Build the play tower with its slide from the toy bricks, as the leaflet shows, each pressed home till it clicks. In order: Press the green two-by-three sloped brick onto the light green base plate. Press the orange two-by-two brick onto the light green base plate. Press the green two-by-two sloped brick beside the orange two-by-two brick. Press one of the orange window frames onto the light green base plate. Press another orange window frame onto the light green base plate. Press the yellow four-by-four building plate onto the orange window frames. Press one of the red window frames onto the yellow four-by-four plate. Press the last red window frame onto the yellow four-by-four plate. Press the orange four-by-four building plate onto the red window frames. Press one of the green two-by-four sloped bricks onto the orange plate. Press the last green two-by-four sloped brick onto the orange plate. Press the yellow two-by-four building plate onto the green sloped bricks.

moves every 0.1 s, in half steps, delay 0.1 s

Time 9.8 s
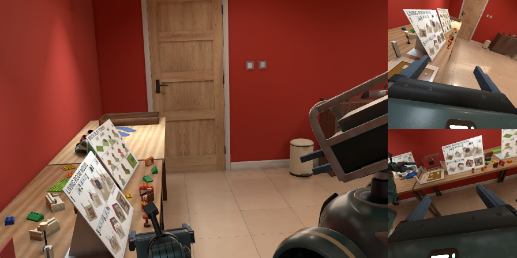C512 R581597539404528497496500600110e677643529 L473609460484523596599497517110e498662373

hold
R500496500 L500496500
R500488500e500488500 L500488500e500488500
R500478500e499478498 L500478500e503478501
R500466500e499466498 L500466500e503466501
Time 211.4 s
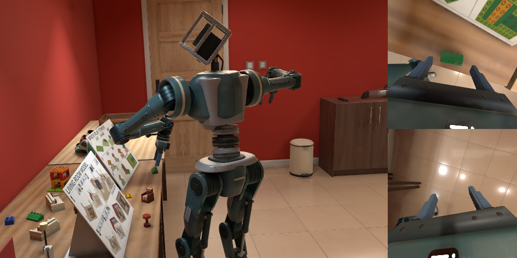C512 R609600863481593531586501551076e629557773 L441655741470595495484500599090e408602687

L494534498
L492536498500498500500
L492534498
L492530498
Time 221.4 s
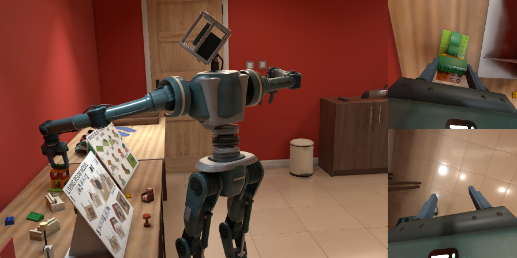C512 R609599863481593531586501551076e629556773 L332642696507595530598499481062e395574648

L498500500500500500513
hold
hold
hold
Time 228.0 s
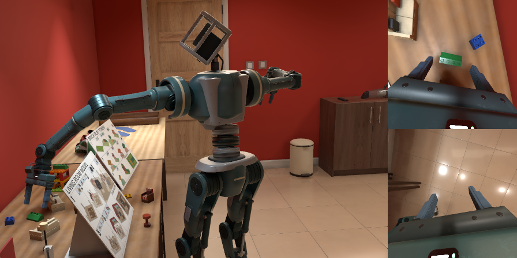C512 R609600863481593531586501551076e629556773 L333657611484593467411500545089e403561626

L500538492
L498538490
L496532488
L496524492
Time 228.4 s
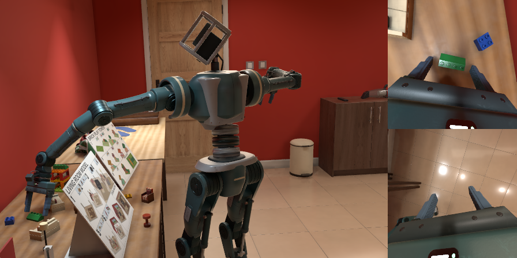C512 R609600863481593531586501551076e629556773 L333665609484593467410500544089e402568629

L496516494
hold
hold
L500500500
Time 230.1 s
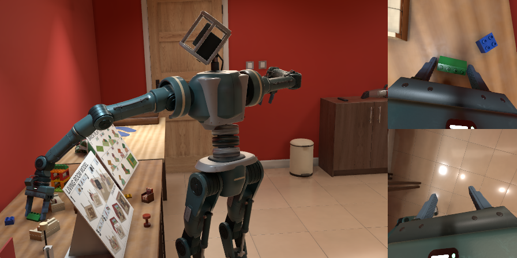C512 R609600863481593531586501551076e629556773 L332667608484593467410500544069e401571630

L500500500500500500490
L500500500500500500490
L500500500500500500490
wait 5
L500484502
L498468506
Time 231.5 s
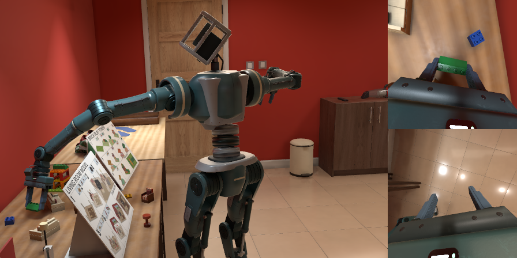C512 R609600863481593531586501551076e629556773 L330658615484593466409500542062e401566628

L468464599500490500500
L473468601500490500500
L479468605500490500500
L485466606500490500500
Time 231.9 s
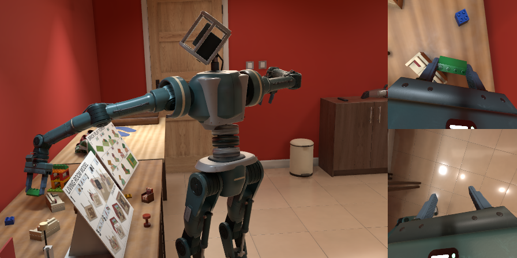C512 R609600863481593531586500551076e629556773 L323649639487593465406500534062e398571638

L495466604500490500500
L505468604500490500500e485500548
L515468606500490500500
L523468605500490500500
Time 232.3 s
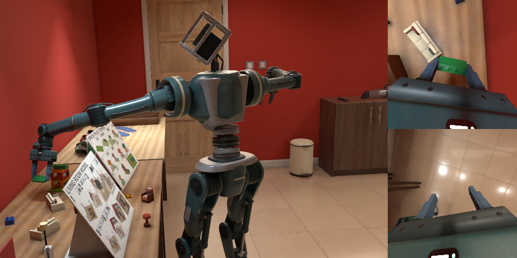C512 R609600863481593531586500551076e629557773 L323641660489593464404500527062e395572648

L527470601500490498500
L526474595500490498500
L524484581500492500500
L520496566500494500500
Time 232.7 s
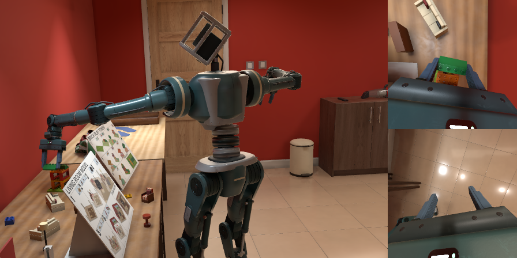C512 R609600863481593531586501551076e629557773 L328636678492593463402500521062e393572655

L513510540
L506520518
L502518504
L500508500502500500500
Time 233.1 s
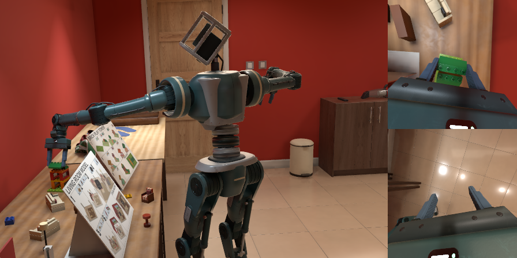C512 R609600863481593531586501551076e629557773 L330638686493593463402500519062e393573661

hold
hold
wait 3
L500500510498500500500
L501500520
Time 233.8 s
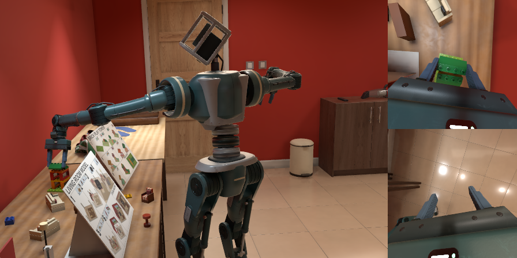C512 R609600863481593531586501551076e629557773 L330639686493593464402500519062e393574661

L500504518
L500506506
L500508500
L500506498
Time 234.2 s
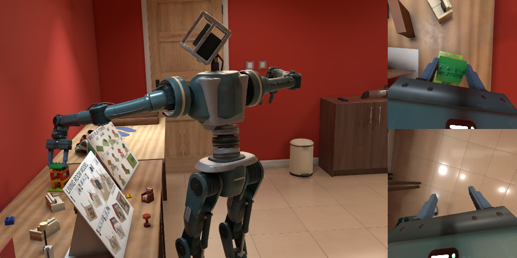C512 R609600864481593531586501551076e629557773 L330639688493593463402500519062e393574664

L500504500
hold
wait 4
L500502500
L500504500
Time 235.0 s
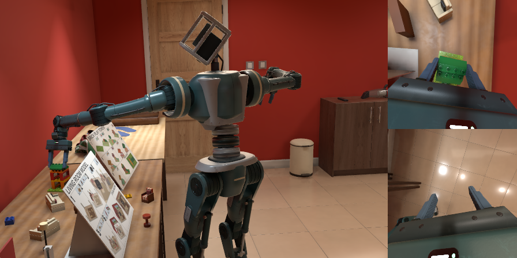C512 R609600863481593531586501551076e629557773 L330640688493593463402500519062e393575664

L500508500
L500512500500500498500
L500516500
L500522502502500500500
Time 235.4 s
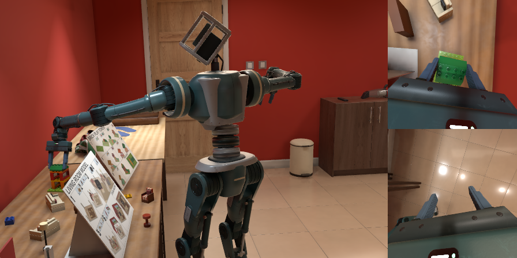C512 R609600863481593531586501551076e629557773 L330642688493593463402500519062e393575665

L500532500504500500500
L500532502
L500528502500500500500
L500528502500500498500
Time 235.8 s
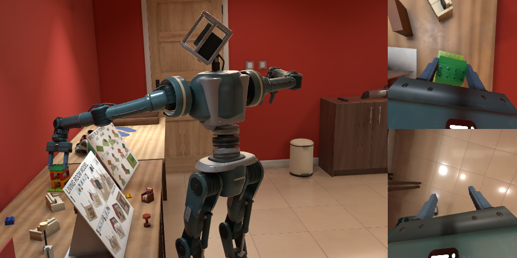C512 R610600863480593531586501551076e629557773 L330642688492593463402499519062e393576665

L500526502500500496500
L500514500498500496500
L500502500498500498500
L500500500
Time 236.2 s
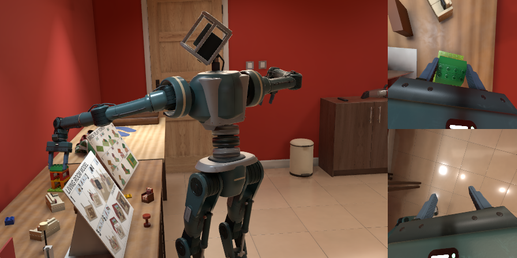C512 R609600863481593531586501551076e629557773 L330642688493593463402500519062e393576666

hold
L502500500
hold
hold
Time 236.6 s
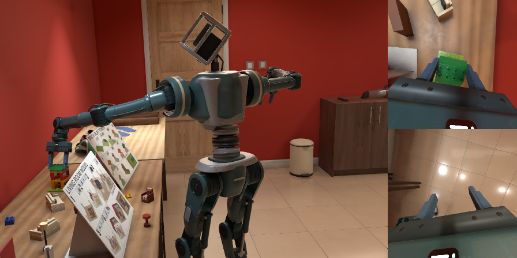C512 R609599863481593531586501551076e629557773 L330642688493593463402500519062e393576665

L500500500500500500513
hold
hold
hold
hold
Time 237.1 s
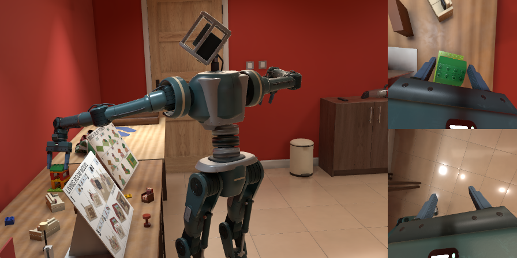C512 R609599863481593531586501551076e629557773 L330642688493593463402500519075e393576665

hold
L500484500500500500506
L498466498500502500500
L490446492500510500500
L480436487502520500500
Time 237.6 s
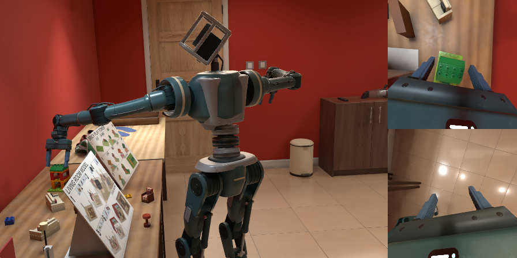C512 R609600863481593531586501551076e629557773 L330638688492593463402500520081e393574664

L469436481502530500500
L463444477502538502500
L469452473502540502500
L481454468502540502500
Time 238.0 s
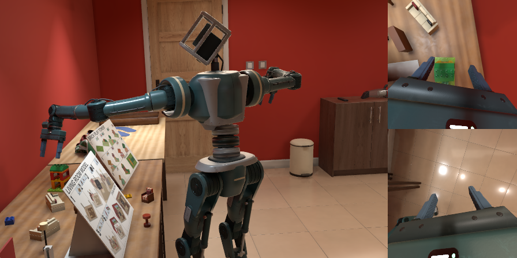C512 R609600863481593531586501551076e629557773 L323625684484593467409499542081e392569658

L499458462502540500500
L517464458502538500500
L533470451502538500500
L545472449502540500500
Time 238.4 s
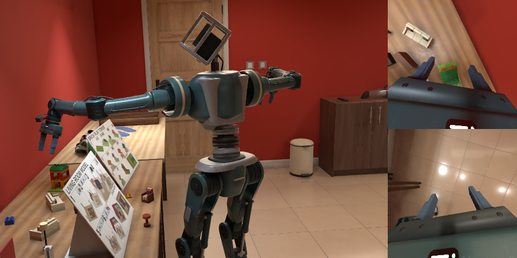C512 R609600863481593531586501551076e629557773 L324617676475593474424498565081e395564644

L557476445502540498500
L565478442500538498500
L573482440500538498500
L578482438500538498500
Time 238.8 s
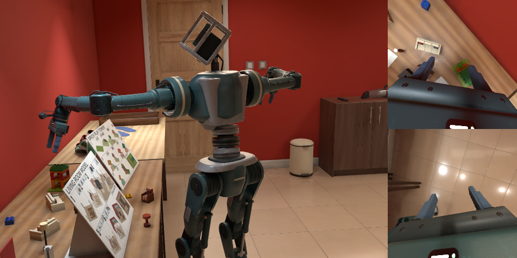C512 R609600863481593531586501551076e629557773 L339612663469594484449498586081e408554618

L580486440500538498500e582464418
L579488444500538498500
L573492452500538496500
L567494458498538496500
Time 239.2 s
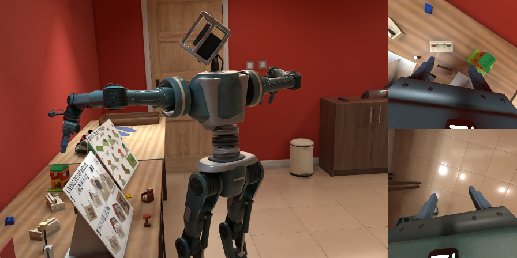C512 R609600863481593531586501551076e629557773 L355609651466594492475499597081e426547603

L559498468498538498500
L551502479498538500500
L544506489498538500500e549498477
L534508501498538498500e536502483
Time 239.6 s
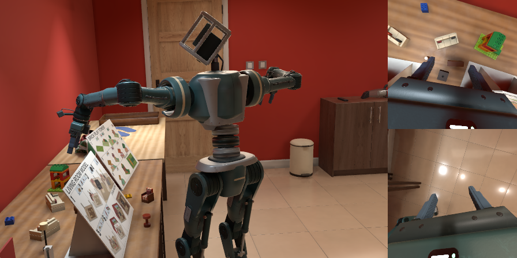C512 R609600863481593531586501551076e629557773 L366609646466594500502500600081e439544596

L522514515498538500500e518502492
L515520526496538500500e500508498
L511526536498538500500e490508502
L511530540498538500500e486506504
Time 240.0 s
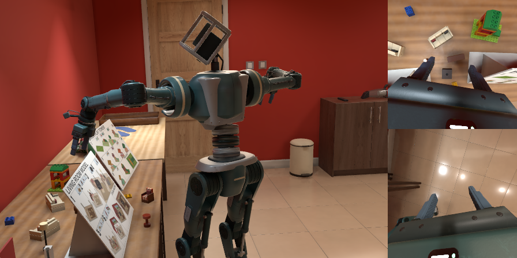C512 R609600863481593531586501551076e629556773 L370613651467594508530502595081e441545595

L517536534498538500500e488506504
L525538527498540502500
L534542519500538500500
L544546513500538500500
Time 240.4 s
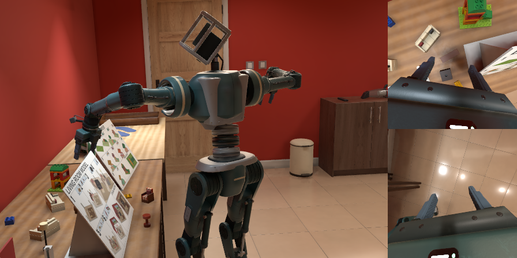C512 R609599864481593531586501551076e629556773 L374620657469594515552503585081e439546595

L550550505500538498500
L558552501500540498500
L566556494500540498500
L572558488500540498500e526498491
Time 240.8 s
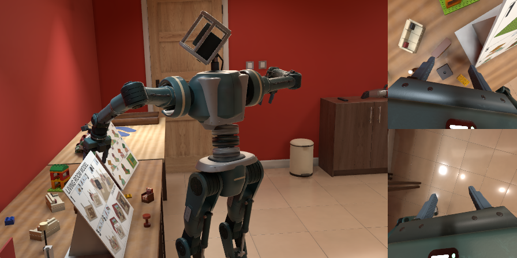C512 R609600863481593531586501551076e629556773 L385630658476594523574503567081e442545594

L576560484500538498500e522496493
L578560482500538496500e516496496
L578560482498538496500e508496498
L572558484498536496500
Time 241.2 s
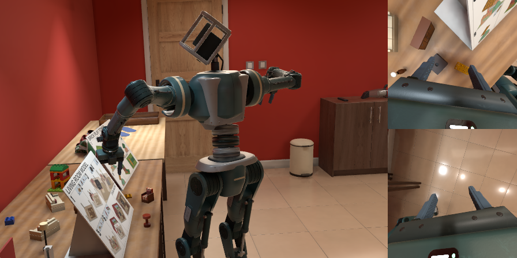C512 R609599863481593531586501551076e629556773 L401643655485595528590501544081e446544593

L562552488500532498500
L548548491500526498500
L530540497498516498500
L514532504
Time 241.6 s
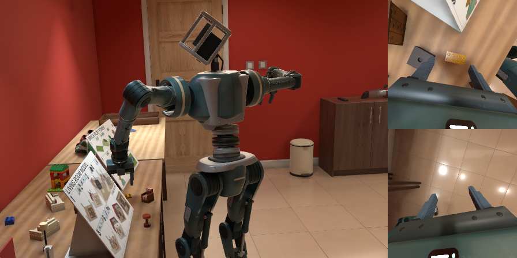C512 R609600863481593531586501551076e629557773 L413654653492595530597500524081e445545594

L502516504500502500500
hold
L500500500
hold
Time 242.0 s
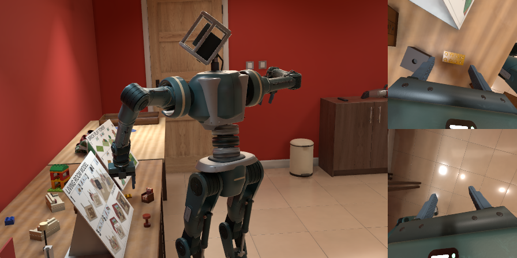C512 R609600863481593531586501551076e629557773 L413657653493595530598500522081e442547594

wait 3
L500510504
L502522508500498500500
L502532512500496500500
L502534514
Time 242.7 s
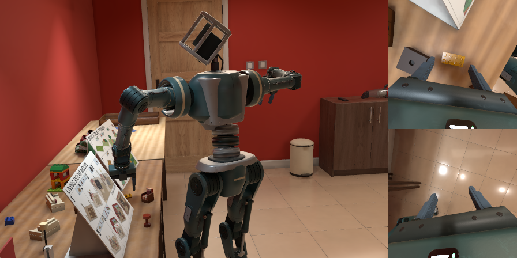C512 R609600863481593531586501551076e629557773 L414660655492595530597500523081e441552594

L500532514
L500528512
L500522508
L500514504500498498500
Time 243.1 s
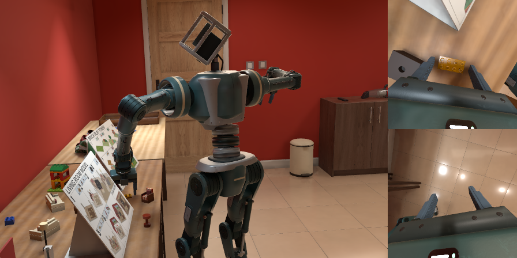C512 R609600863481593531586501551076e629557773 L414666657492595530597500524081e439557594

L500506502
L500502500500500500500
hold
hold
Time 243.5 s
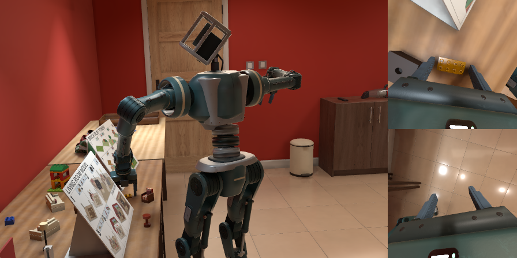C512 R609600863481593531586501551076e629557773 L414667658493595530597500524081e438559595

L500502500500500500460
L500502500500500500460
L498502500500500500460
L498502500500500500460
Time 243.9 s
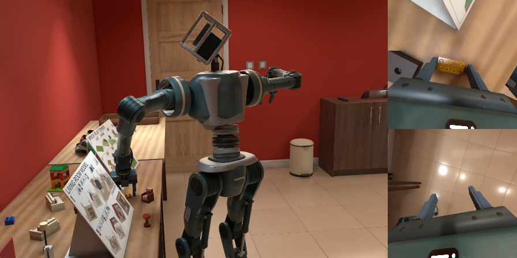C512 R609600863481593531586501551076e629557773 L414667658493595530597499524063e438559595

L498502500500500502460
L498502500500500502490
L498502500500500500490
L498502500500500500490
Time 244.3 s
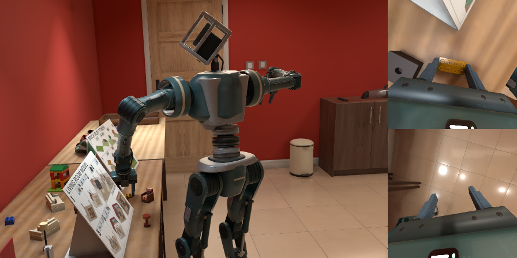C512 R609600863481593531586501551076e629557773 L414667658493595530597500524062e438559595

hold
hold
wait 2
L498486500
L494468502500502500500
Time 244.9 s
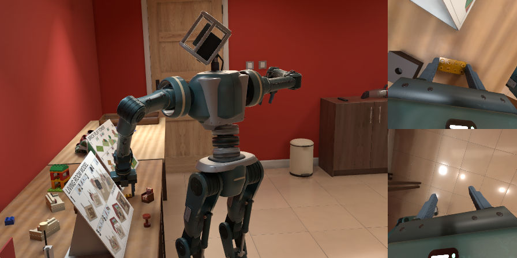C512 R609600863481593531586501551076e629557773 L414667658493595530597500524062e438559595

L480446507500508502500e500458502
L466432513500514502500e492450508
L452418519500520502500e492448510
L443412523502526500500e496462508
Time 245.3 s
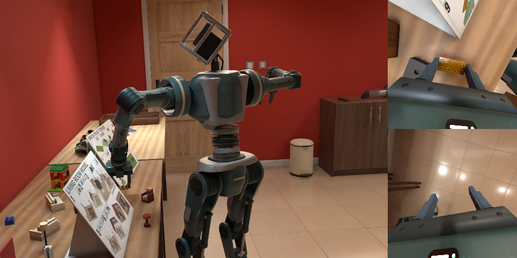C512 R609600863481593531586501551076e629556773 L409655659494595531598501518062e438551595

L437410526502528500500e498478504
L433412526504528500500e496498502
L427416526504528500500e486512504
L421424524504528500500e474520509
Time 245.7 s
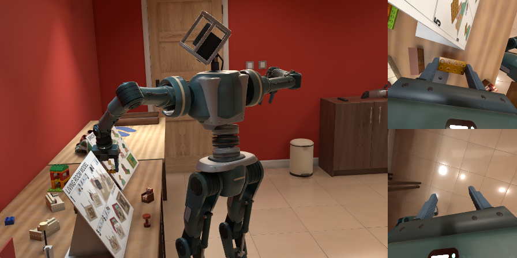C512 R609600863481593531586501551076e629556773 L396637664500594533600500498062e437546596

L410436520504526500500e456522519
L402454516506524498500e439530532
L394476515506518496500
L390492517504512496500
